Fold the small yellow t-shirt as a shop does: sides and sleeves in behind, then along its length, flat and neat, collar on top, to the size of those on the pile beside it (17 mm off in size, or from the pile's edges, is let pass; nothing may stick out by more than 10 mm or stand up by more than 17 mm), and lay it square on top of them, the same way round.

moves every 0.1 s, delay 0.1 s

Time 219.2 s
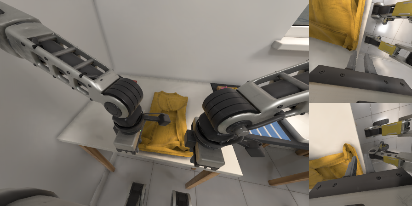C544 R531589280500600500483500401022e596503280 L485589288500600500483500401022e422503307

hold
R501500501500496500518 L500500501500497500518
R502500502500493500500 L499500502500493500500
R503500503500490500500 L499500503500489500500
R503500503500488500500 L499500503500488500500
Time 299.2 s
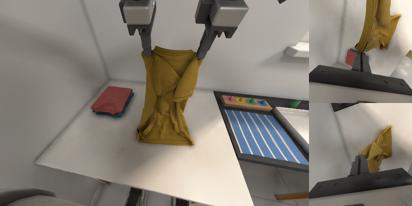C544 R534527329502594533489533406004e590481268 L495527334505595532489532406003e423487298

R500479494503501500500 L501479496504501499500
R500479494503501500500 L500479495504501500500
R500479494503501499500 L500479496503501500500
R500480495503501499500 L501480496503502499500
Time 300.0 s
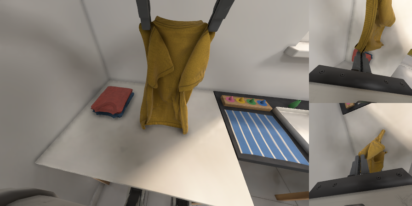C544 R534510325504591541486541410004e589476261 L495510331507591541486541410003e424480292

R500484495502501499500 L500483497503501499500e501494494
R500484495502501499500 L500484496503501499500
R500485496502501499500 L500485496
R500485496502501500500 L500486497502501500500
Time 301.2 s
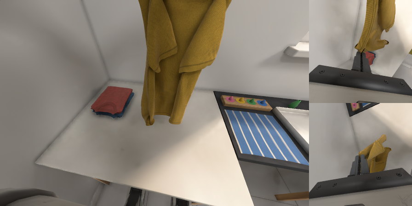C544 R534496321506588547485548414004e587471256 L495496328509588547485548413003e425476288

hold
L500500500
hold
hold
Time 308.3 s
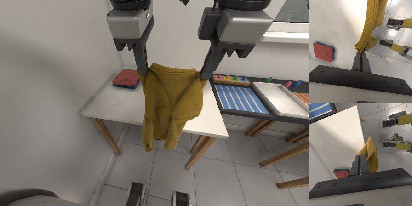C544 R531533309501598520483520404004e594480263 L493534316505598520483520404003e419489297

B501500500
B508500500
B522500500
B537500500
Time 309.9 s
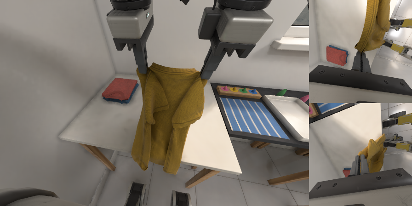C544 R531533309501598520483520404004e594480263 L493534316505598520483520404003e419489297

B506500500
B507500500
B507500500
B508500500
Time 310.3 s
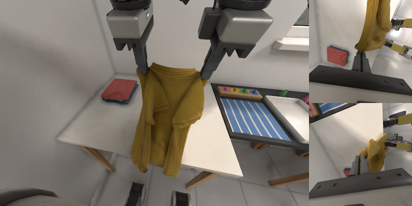C544 R531533309501598520483520404004e594480264 L493534316505598520483520404003e419489297

B508500500
B509500500
B510500500
B510500500
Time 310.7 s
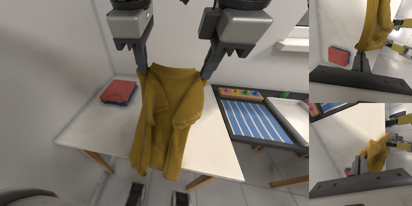C544 R531533309501598520483520404004e594480264 L493534316505598520483520404003e419489298

B510500500
R500500500 B510500500
B511500500
B511500500
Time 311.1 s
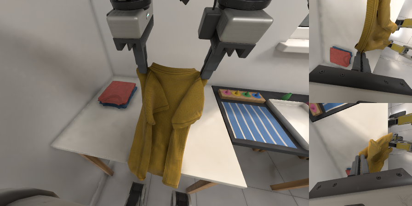C544 R531533309501598520483520404004e594480264 L493534316505598520483520404003e419489298

B511500500
B511500500
B511500500
B511500499
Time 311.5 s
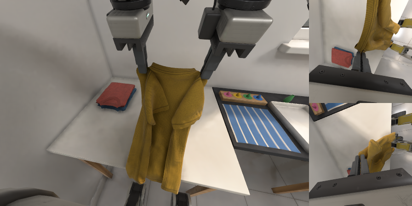C544 R531533309501598520483520404004e594480264 L493534316505598520483520404003e419489298

B510500499
B510500500
B509500501
B509500500
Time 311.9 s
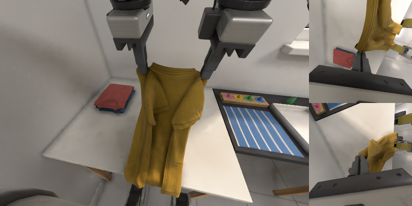C544 R531533309501598520483520404004e594480264 L493534316505598520483520404003e419489297

B508500500
B507500500
B507500500
B506500500
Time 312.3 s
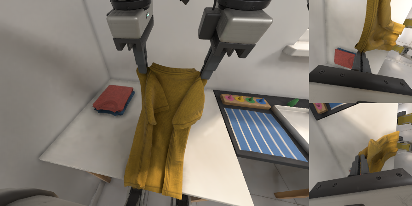C544 R531533309501598520483520404004e594480264 L493534316505598520483520404003e419489297

B505500500
B504500500
B504500500
B503500500
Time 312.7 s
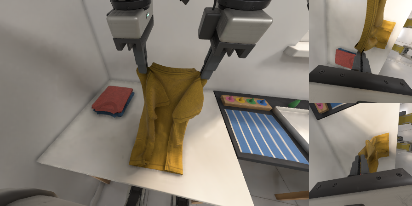C544 R531533309501598520483520404004e594480263 L493534316505598520483520404003e419489297

hold
hold
hold
hold
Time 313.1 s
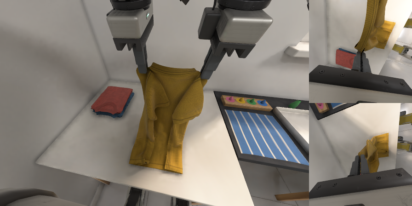C544 R531533309501598520483520404004e594480263 L493534316505598520483520404003e419489297

hold
hold
hold
hold
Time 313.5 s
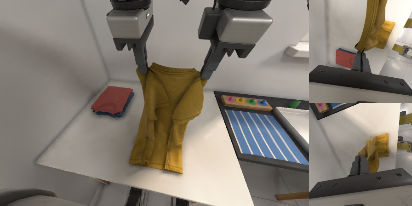C544 R531533309501598520483520404004e594480263 L493534316505598520483520404003e419489297

hold
hold
hold
hold
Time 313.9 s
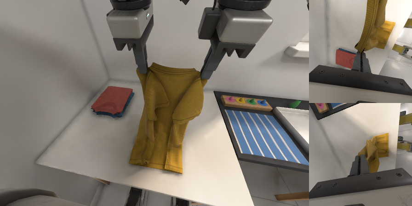C544 R531533309501598520483520404004e594480263 L493534316505598520483520404003e419489297

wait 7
R501503503 L500503503
R501506507 L501506507500501500500
R502508509 L501508510
R502508510 L501508510
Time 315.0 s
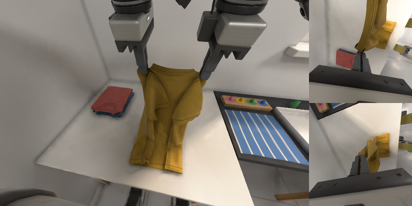C544 R532535311501598520483520404004e594481265 L493536318505598519482520404003e419490298

R502508510 L502508510
R501509511 L502509511
R502510512 L502511512
R502511513 L502511512
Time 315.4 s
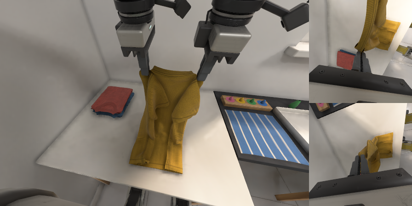C544 R532539316501598520483520404004e593483267 L494540323505598519482520404003e420492300

R502511513 L502511513
R502511513 L502511513
R502512514 L502512514
R502513514 L502513514
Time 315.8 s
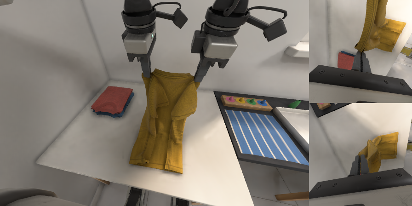C544 R533544322501598520483520404004e593486271 L494545329505598519482520404003e421495303

R503514515 L502514515e505504504
R503514515 L503514515
R503514515 L503513515
R502514515 L502514515
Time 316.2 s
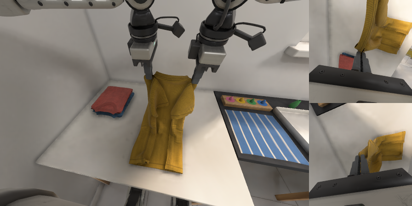C544 R534550328501598520483520404004e592490275 L496551335505598519482520404003e423498305

R502515516e495506508 L502515516
R502515516 L503515516
R503516516 L503516516
R503516516 L503516516
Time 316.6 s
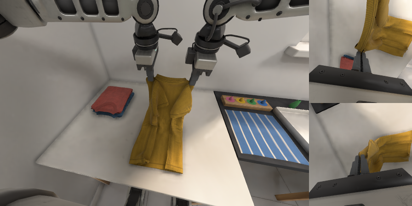C544 R535557335501598520483520404004e590493278 L497557342505598519482520404003e426502308

R503516516 L502516516
R503516516 L502517516
R503517517 L503517517
R503517517 L503517517
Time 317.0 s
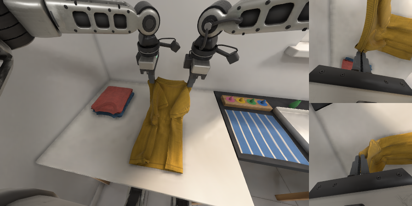C544 R536564342501598520483520404004e588498283 L498564349505598519482520404003e429506310

R503517516 L502517516
R502517515 L503517515e508507504
R502517516 L503517515
R503517516 L502517516
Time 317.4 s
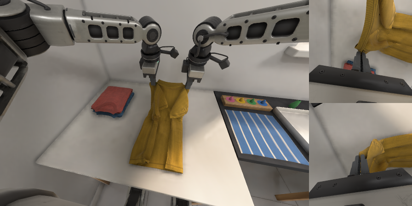C544 R537572349501598520483520404004e585503287 L499572356505598519482520404003e432510312

R503517515 L502518515
R502517515 L503517515
R502517515 L503517515
R503518514 L503517515
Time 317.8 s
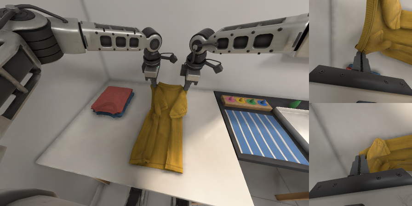C544 R538579355501598520483520404004e582509290 L500579362505598519482520404003e436515314

R503517514 L502517514
R502517514 L502517513
R502516513 L502516513
R502516512 L502516512
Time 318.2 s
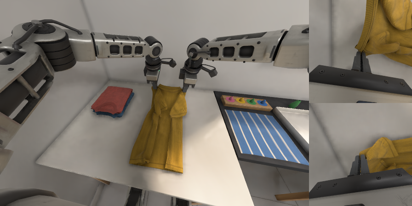C544 R540586361501598520483520404004e579515293 L501587368505598519482520404003e441521316

R502516511 L502516511
R502516511 L502516511e511508501
R502516511 L502516510
R502516509 L502515510
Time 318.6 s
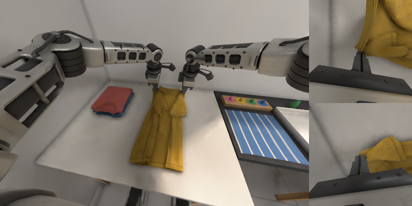C544 R540593366501598520483520404004e575521295 L502593373505598519482520404003e445525316

R502515509 L501515509
R501514508 L501514508
R501513507 L501514507
R501513507 L502513507
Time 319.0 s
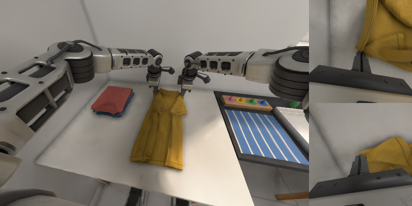C544 R541599369501598520483520404004e572526297 L502600377505598519482520404003e449530317

R501513506 L502512506
R501512506 L501511506
R501510505 L501511505
R501509504 L500510504
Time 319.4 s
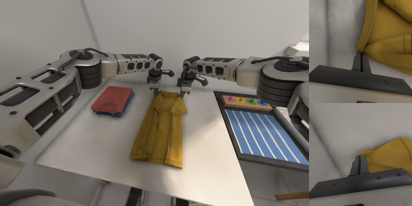C544 R541605372501598520483520404004e569531297 L503605379506598519482520404003e453534316

R501506503 L500506502
R500502501
hold
hold
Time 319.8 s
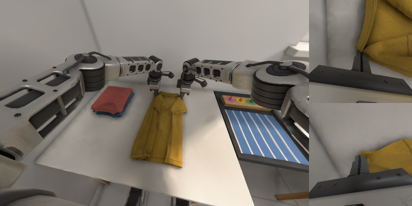C544 R542606373501598520483520404004e568533298 L503606380505598519482520404003e454536316

R500500500
R500500500500500500520 L500500500500500500521
hold
hold
hold
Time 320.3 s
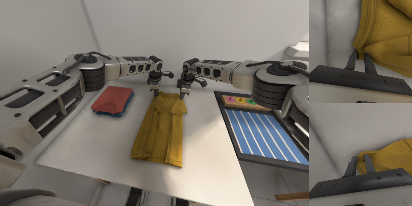C544 R542606373501598520483520404024e568532297 L503606380505598519482520404024e454536316

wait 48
R500499500
R500497501 L500497501
R500494502 L500494502
R500492502 L501492503
R500491502 L500491502
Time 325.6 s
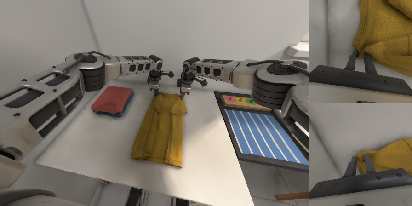C544 R542604373501598520483520404024e567532298 L503605380505598519482520404024e454535316

R500491502 L500491502
R500491501 L500491501
R501491501 L500490501
R501490501 L500489501
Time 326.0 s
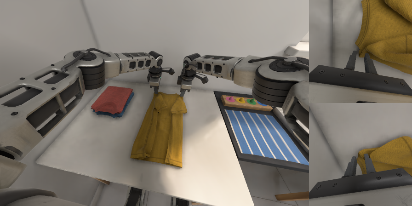C544 R542601374501598520483520404024e567530298 L503601381506598519482520404024e454533316

R500490501500499500500 L500489500500499500500
R500489500500498500500 L500489499499497501500
R501489499499496500500 L498488497498495501500
R501489498498493499500 L498487494498493500500e496489500
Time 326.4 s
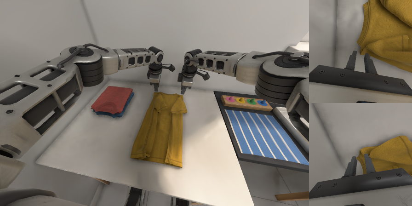C544 R542596374501598520485520403024e568527297 L503596381504598519485519403024e454530316

R502488497499492499500 L495486491498492500500e490485500
R502487495499492500500 L494486487498492501500
R503487494499491500500 L493486483498491501500
R502489493498491499500 L492487480498491500500
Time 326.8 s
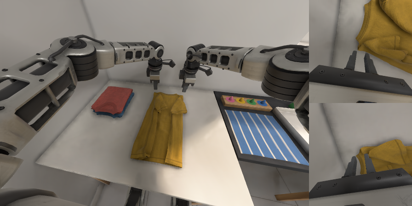C544 R543591372499598518496518402024e571524297 L501590376502599517496517401024e449524316

R502489493498491499500 L491488479497491500500
R501491493498491499500 L492490478497491501500
R500493492498490499500 L494493477497490501500
R500495493499490500500 L495495479498490500500e487489497
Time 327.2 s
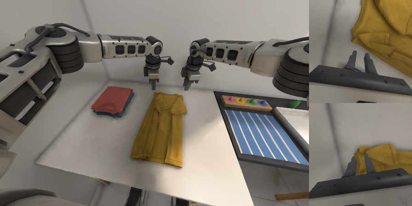C544 R543587369499599515510515402024e574522296 L498586367499599513510513401024e441520316

R500497496499494500500e503494497 L497498488
L499500496499498500500
R499500500500500500500
hold
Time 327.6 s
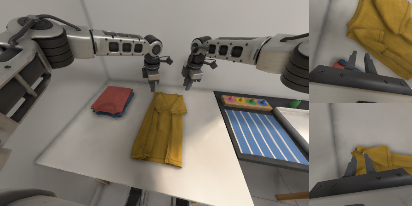C544 R543585368498599514518514403024e575520295 L496584362498599512518512402024e439518315

hold
hold
R500500500500499500510 L500500499500499500510
R498499496499493499500 L498499489499495500500
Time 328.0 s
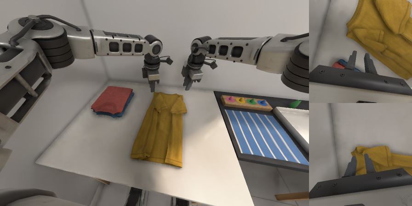C544 R543585368497599514518515403027e575520295 L497585362498599511518511402024e440518315

R496497491499487499500 L496498479499489499500
R494496488499485499500 L496498473499486499500
R493497487498484499500 L496499471498486499500
R491498486498484499500 L496499470497486499500e488491496
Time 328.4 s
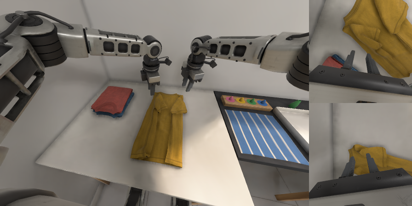C544 R541584364497599512535513407034e577518294 L495584353497599510533510406034e434515314

R490498485498484500500 L496499469498486499500
R489498484498484500500 L496499468498486499500
R489498484498484499500 L497499468498486499500
R488499485498484499500 L497499469497486499500
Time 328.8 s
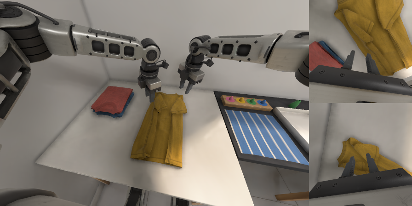C544 R537584357495600508557510418034e579517293 L494584340497600506552507415034e428512312

R488499486498484499500 L497499469498486499500
R487501487499486499500 L497500469498486499500e493493496
R486501487499488499500 L497500470498487499500e494492496
R486502487499488499500 L497501472498487499500
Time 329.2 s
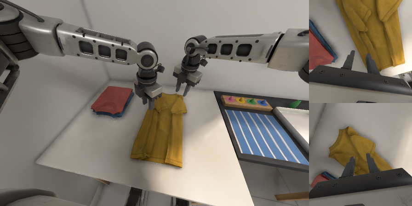C544 R532583351495600506573507433034e579516293 L492583326498600503568504427034e425509310

R484503488499489499500 L498502473498487498500
R483505489499489499500 L499504474498487498500
R482506489499489499500 L499504474498488498500
R482506490499490499500 L500506475499488498500
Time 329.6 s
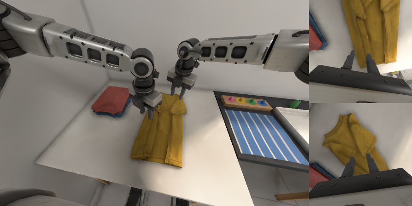C544 R525585346496600503584505446034e576517294 L492585315500600501581500441034e422509309

R481506490500490499500 L501507476499488498500
R481507491500490499500 L500508476499489498500e501498499
R480507491499490499500 L501508477499490498500
R481507492499491499500 L501507478499490498500
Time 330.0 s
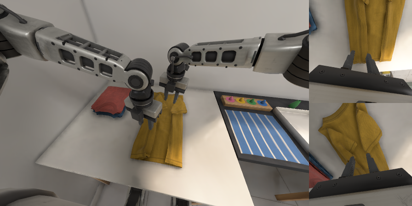C544 R517588342497600502591503459034e571518296 L492587304503600500590497456034e422508309

R481508492499492499500 L501508479498490499500
R482508492500492499500 L501509480498491499500
R482508493500492499500 L501508482499491498500
R483507494500493499500 L501507483499492498500
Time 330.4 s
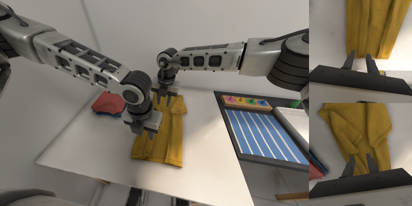C544 R509591338499600501596502471034e566520297 L492591296505600499595495469034e424510310

R484507494499494499500 L502507484499493499500
R485507494499494499500 L502507486499493499500
R487506495500495500500 L501506487500494499500
R492503497500497500500 L500504492500496499500
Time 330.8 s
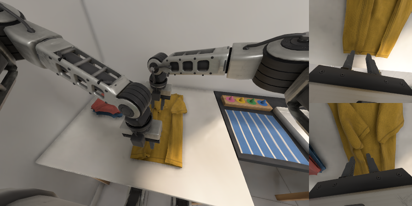C544 R502594336500600500598500480034e560522298 L493594289507600498598492480034e426511311

hold
hold
hold
R501503500500500500496 L501502501500500501496
